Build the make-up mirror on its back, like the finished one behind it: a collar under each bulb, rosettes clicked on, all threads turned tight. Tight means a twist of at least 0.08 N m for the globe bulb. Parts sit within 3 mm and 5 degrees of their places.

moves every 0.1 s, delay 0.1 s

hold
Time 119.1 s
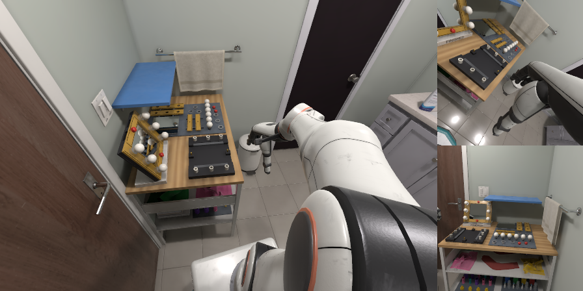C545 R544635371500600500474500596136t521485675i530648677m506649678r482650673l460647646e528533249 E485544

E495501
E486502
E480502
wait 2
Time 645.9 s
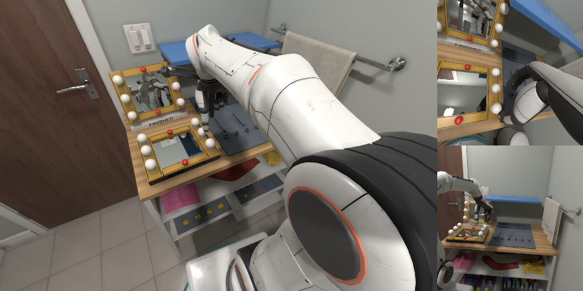C545 R495601384499599489499511599080t521516676i534617678m509617678r486557594l470556584e531532260 E480545

R525499511505486501500
R523500510505488501500
R521500508505489500500
R516501507504491500500
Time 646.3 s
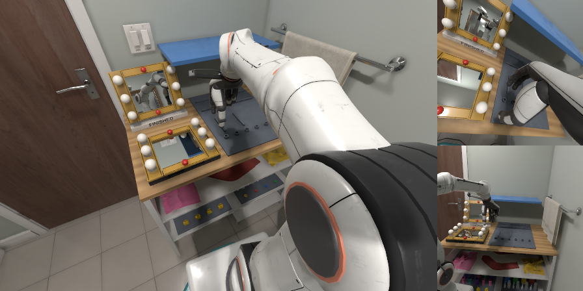C545 R504601389499600495480505598080t521516676i534617678m509617678r486557594l470556584e531532259 E480545

R512500505503494500500
R508500503502496500500
R505500501502497500500
R503500501
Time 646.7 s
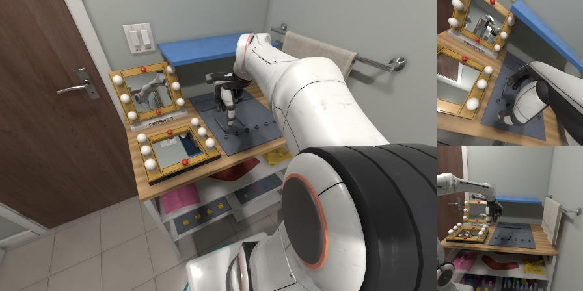C545 R510601392500600499469501595080t521516676i534617678m509617678r486557594l470556584e530532260 E480545

R502500500
R501500500500500500500
hold
hold
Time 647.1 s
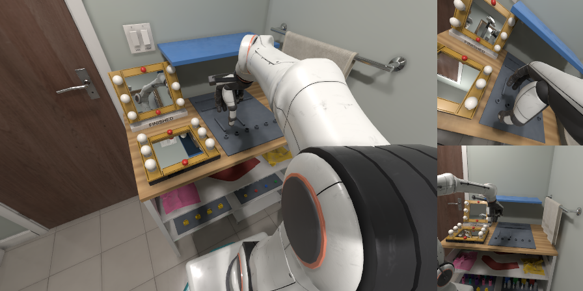C545 R510602392500600500468500595080t521516676i534617678m509617678r486557594l470556584e530532260 E480545

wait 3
R499500499
hold
R500499499
hold
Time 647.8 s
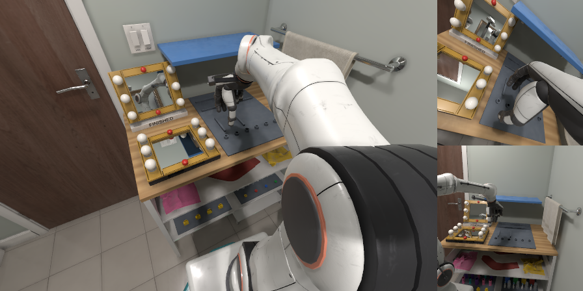C545 R510602392500600500468500595080t521516676i534617678m509617678r486557594l470556584e530532259 E480545

hold
hold
hold
hold
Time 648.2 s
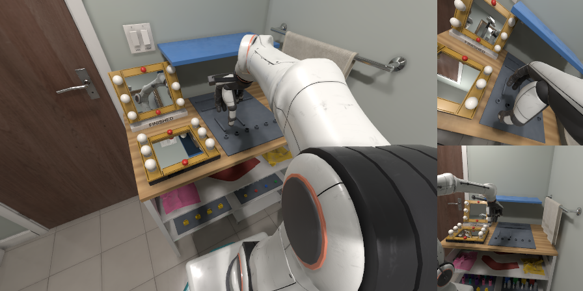C545 R510602392500600500468500595080t521516676i534617678m509617678r486557594l470556584e530532259 E480545

hold
hold
hold
hold
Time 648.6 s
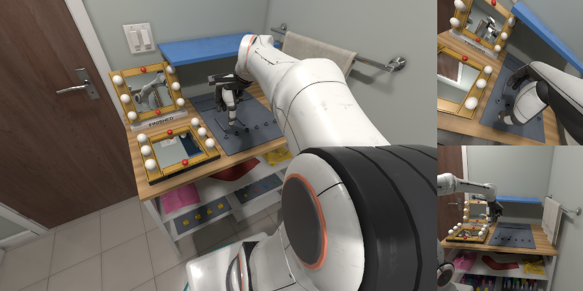C545 R510602392500600500468500595080t521516676i534617678m509617678r486557594l470556584e530532259 E480545

done
